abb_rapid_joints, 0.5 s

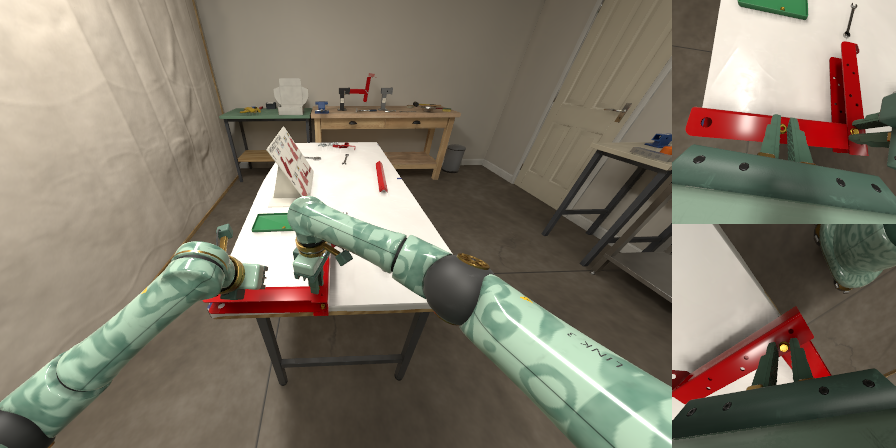R joints 84 -8 -76 50 106 -116 24, 556 49 77, -2 -3 -100, -94 34 1, 18. L joints 44 36 -37 121 64 -109 -102, 545 193 113, 62 -9 -78, -10 -99 4, 11. Torso joints 280. Base. Head 0 35. Camera 178 0 532, 82 0 -57, 0 -100 0
T_ROB_R: MoveAbsJ [84.4,-8.4,-76.0,50.1,106.5,-116.0,24.4], vmax, fine, tool0;
T_ROB_R: g_MoveTo 17.7;
T_ROB_L: MoveAbsJ [43.7,36.1,-37.0,121.0,63.7,-109.2,-101.6], vmax, fine, tool0;
T_ROB_L: g_MoveTo 11.1;
Set_torso [280.1];
Set_base [0.0,0.0,0.0];
Set_head [0.1,35.1];

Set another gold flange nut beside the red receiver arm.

T_ROB_R: MoveAbsJ [86.9,-3.0,-76.7,61.1,109.8,-122.9,22.8], vmax, fine, tool0;
T_ROB_L: MoveAbsJ [45.0,32.6,-39.6,120.3,62.2,-111.8,-98.7], vmax, fine, tool0;
T_ROB_L: g_MoveTo 0.0;
Set_base [-0.1,0.0,0.0];
